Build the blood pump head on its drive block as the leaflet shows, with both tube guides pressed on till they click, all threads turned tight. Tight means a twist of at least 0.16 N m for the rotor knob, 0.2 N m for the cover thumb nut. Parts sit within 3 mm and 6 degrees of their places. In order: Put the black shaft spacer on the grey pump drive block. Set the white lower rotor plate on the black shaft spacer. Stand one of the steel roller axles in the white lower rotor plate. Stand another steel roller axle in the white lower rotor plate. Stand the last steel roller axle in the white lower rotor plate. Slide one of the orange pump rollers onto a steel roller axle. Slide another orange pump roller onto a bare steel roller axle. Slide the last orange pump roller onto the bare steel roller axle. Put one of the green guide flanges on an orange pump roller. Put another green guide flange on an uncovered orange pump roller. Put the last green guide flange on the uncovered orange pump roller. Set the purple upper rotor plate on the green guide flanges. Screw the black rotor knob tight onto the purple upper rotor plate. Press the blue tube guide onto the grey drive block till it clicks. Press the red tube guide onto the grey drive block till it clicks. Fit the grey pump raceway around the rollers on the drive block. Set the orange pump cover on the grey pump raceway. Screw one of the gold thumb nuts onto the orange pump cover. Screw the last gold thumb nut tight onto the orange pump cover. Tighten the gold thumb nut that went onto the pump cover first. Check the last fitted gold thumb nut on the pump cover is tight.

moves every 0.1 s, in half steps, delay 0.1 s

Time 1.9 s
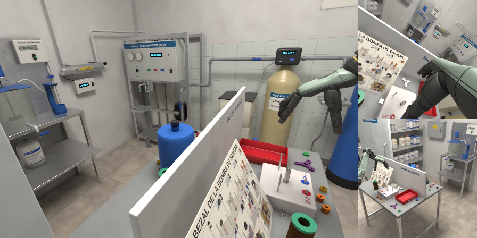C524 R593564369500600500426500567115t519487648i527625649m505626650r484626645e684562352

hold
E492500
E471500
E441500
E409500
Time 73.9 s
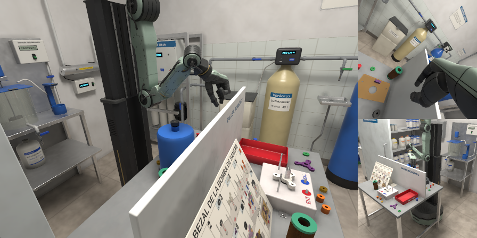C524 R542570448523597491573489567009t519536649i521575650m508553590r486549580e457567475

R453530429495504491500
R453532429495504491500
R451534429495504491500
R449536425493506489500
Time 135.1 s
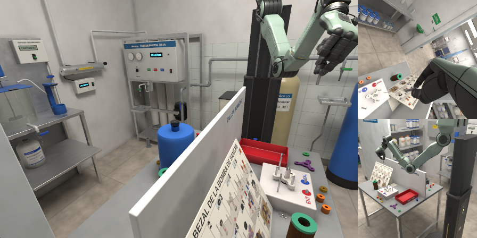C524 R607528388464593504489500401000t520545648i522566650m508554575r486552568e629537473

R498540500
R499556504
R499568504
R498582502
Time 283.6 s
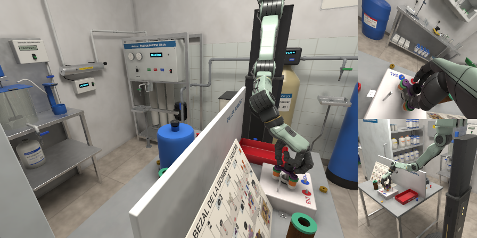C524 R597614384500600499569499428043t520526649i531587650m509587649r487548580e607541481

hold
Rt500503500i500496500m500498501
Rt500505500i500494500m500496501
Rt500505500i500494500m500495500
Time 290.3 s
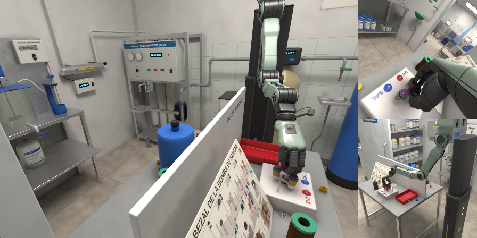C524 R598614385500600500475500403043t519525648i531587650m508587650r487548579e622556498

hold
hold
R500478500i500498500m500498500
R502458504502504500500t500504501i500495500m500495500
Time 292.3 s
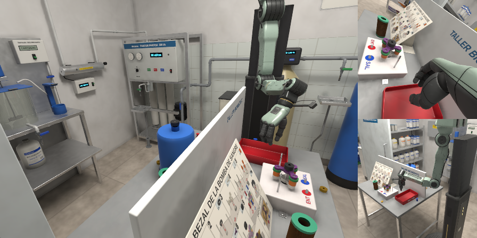C524 R606616435505600501406505467032t519531649i531582650m508582649r487548579e634567533

R503522558504536502500
R503522556506536501500
R505522556506536501500
R505522558506536501500
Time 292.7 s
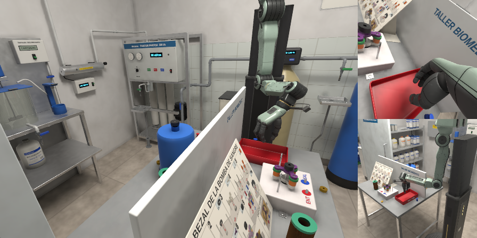C524 R606620448504600502400504495032t519531649i531582650m508582649r487548579e635567538

R503522564504536502500
R504522570502536502500
R503524576500536502500
R503524578498536504500
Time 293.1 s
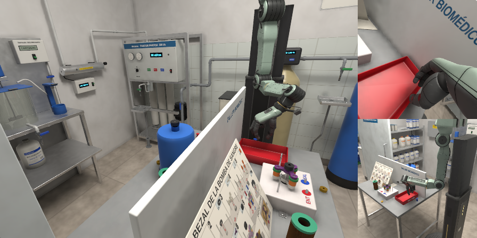C524 R607625463503600502403502523032t519531649i531582650m508582649r487548579e635567543

R503522576498534504500
R502522568498528502500
R501528546498518502500
R501532526500510502500
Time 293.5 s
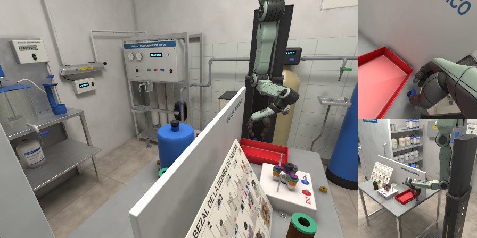C524 R608631479500600500411500546032t519531649i531582650m508582649r487548579e634567554

R499522510
hold
R500500500
hold
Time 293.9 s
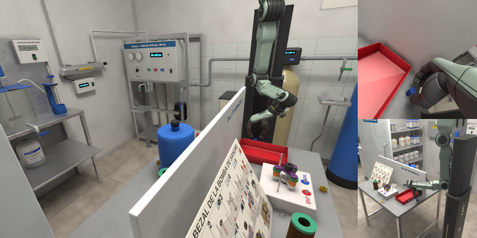C524 R608635481500600500412500548032t519531649i531582650m508582649r487548579e634567555

R500500500500502500500
R500510498
R500520498
R502524500
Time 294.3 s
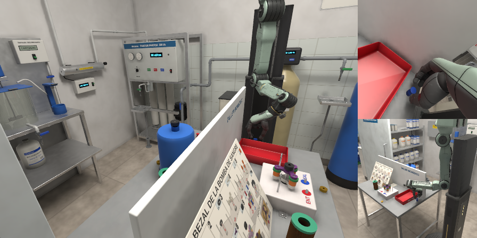C524 R608636481500600500413500549032t519531649i531582650m508582649r487548579e634567555

R502524500
R500522500
R500520500500500498500
R500512500
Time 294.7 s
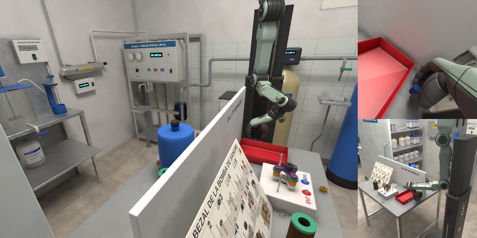C524 R608641481500600500413500549032t519531649i531582650m508582649r487548579e634567554

hold
R500500500
hold
Rt500503500i500499501m500499501
Rt500506500i500496501m500496501
Ri500495500m500495500
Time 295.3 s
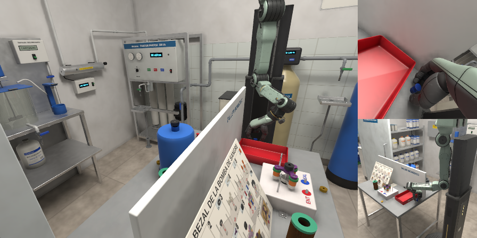C524 R608642481500600500413500549032t519531649i531582650m508582650r487548579e634567553

Rt500505500i500493500m500494500
Rt500505500i500493500m500494500
Rt500505500i500494500m500495500
Rt500505500i500493500m500494500
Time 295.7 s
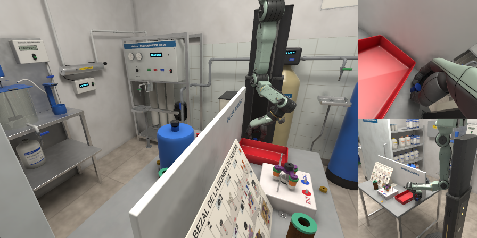C524 R608642481500600500413500549018t520538649i531574651m508575650r487548579e634567553

Rt500505500i500493500m500494500
Rt500503500m500494500
Rt500504499i499497499m500499499
Rt501509497i499496498m500498498r500500498
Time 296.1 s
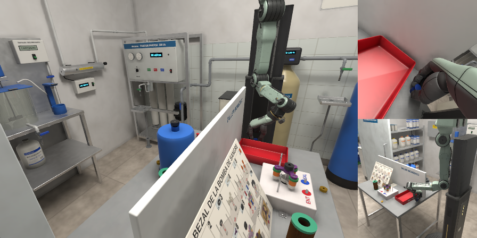C524 R608642481500600500413500549009t519541650i531568651m508569651r487548579e634567553

Rt502514495i499494497m500496497r500500496
Ri499493497m500495497
Rt501513496i498492497m499493497r500500496
Rr500500497
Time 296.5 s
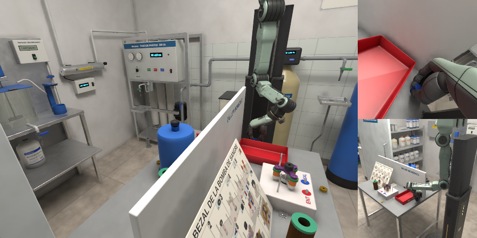C524 R608642481500600500413500549006t520543648i531568650m508569650r487548576e634567553

Rr500500497
Rt502512496r500501497
R500498500
R500486500r500501497
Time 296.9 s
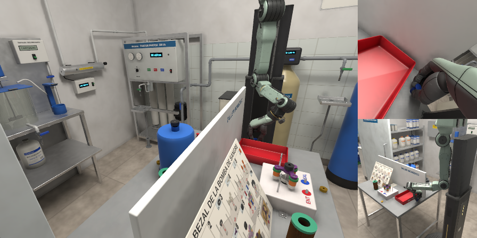C524 R608642481500600500413500549006t519543648i531567650m507569650r487549572e634567553

R500470496500498500500
R502456484502490500500r500501497
R506450469502480500500
R509448455502472498500
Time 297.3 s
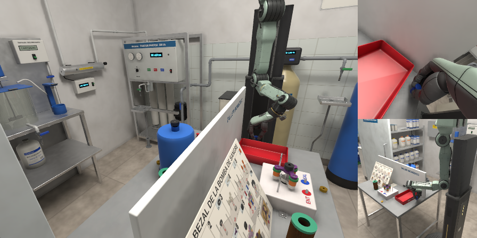C524 R608636479500600500411500546006t519544648i531567650m507569650r487550569e634567554

R510452446504468498500r500501499
R510456445504464500500
R510458445502464500500
R510462445500464498500
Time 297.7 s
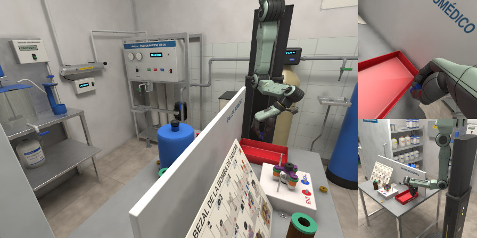C524 R610625468501600503403500523006t519544648i531567650m507569650r487551567e634567549

R506468445500464498500
R504472445500464500500
R503476441498464500500
R501480439496462498500
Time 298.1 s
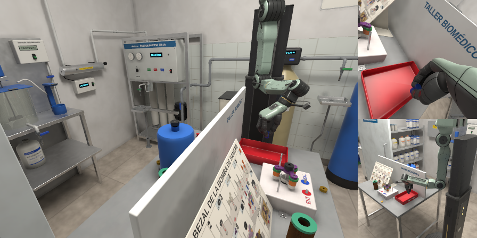C524 R612618456501600504400501495006t519544648i531567650m507569650r487551567e635567544

R501480439496462498500
R501478441496464498500
R503478441496464498500
R503478439498464500500
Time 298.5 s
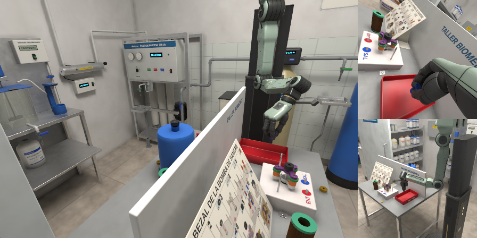C524 R612613442501600503406502466006t519544648i531567650m507569650r487551567e635567540

R503476439498464500500
R505476441498464500500
R503476441496464500500
R503476443496464500500
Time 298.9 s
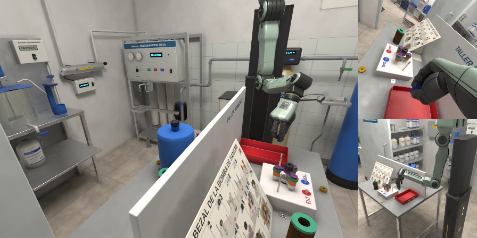C524 R613608428500600502419501441006t519544648i531567650m507569650r487551567e635567533

R501474443496464500500
R501474443496464500500
R503478443496464500500
R503478441496464498500
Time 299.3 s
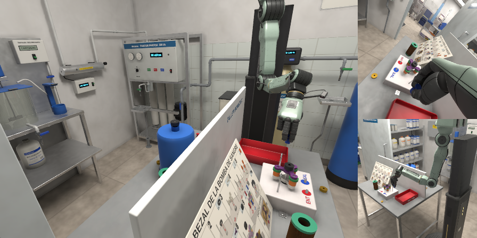C524 R613602415499600500439500421005t519544648i531567650m507569650r487551567e634566525

R503478439496464498500
R503478439498464500500
R505476439498464500500
R503474439498464500500
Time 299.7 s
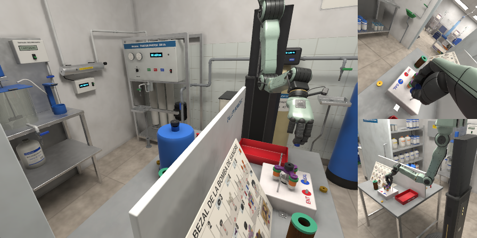C524 R614597402499600498464498407005t519544648i531567650m507569650r487551567e631563515

R503474441498464498500
R502474445498468498500
R501480454496472500500
R500498468496480500500
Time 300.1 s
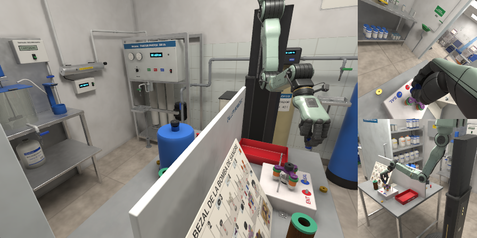C524 R615592388500600498490498401005t519544648i531567650m507569650r487551567e627558502

R500514482498488500500
R499512492
hold
hold
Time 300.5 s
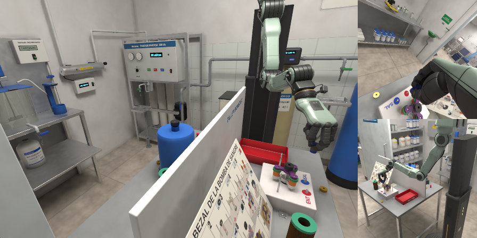C524 R615593383500600496501496400005t519544648i531567650m507569650r487551567e626556498

R500502502
R500508500e500508502
R500522500e500522500
R502536500e500536500
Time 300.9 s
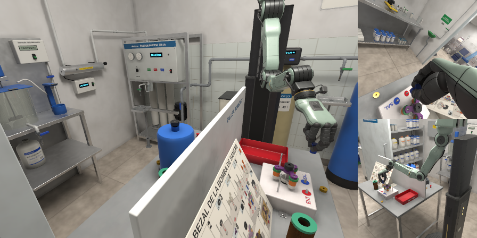C524 R615593383500600496501496400005t519544648i531567650m507569650r487551567e626556498

R500546500e500542502
R500550500e500542502
R500544500e500540502
R500538500e500540500
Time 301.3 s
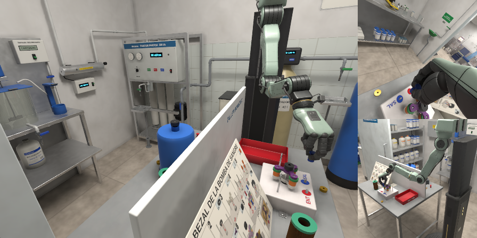C524 R615603383500600496501496400005t519544648i531567650m507569650r487551567e626565498

R500540500e500540500
R500540500e500540500
R500538500e500540500
R500538500e500540500
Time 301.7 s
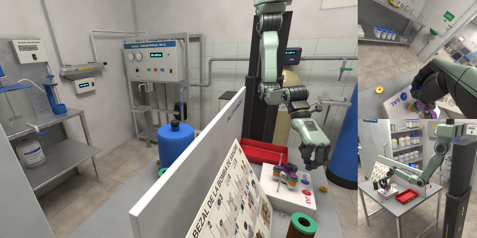C524 R615613383500600496501496400005t519544648i531567650m507569650r487551567e626574498

R500538502e500540500
R500534502e500540500
R500524500e498536498
hold
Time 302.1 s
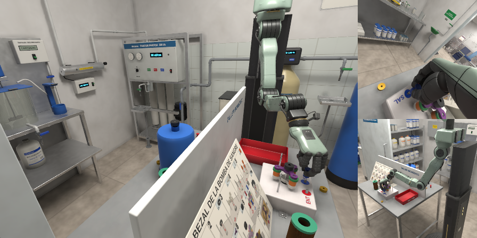C524 R615621383500600496501496400005t519544648i531567650m507569650r487551567e626583498

hold
R500500500500498500500
hold
hold
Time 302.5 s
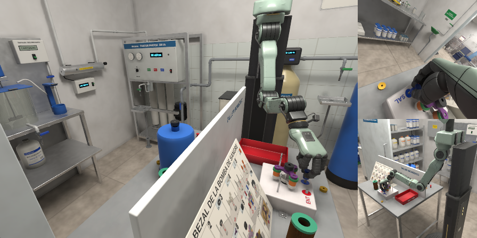C524 R615622383500600496501496400005t519544648i531567650m507569650r487551567e626585498

R500506500498500498500
R502512502
R502514502498500498500
R502510502
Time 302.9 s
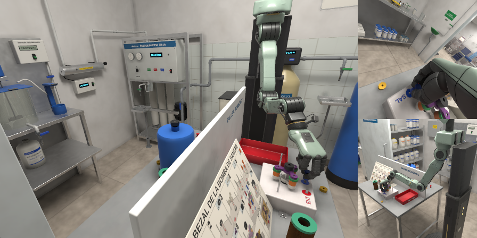C524 R615623383501600495501495400005t519544648i531567650m507569650r487551567e626586499

R500508500
R500508500
R500510500
R500512500
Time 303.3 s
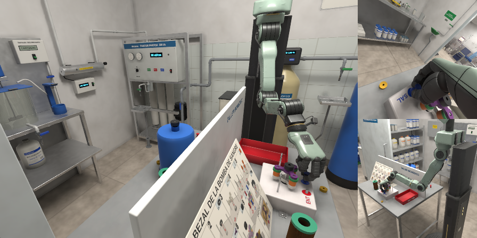C524 R615625383501600494501494400005t519544648i531567650m507569650r487551567e626586500

R500508500
R500506500t503512497m500492497
hold
hold
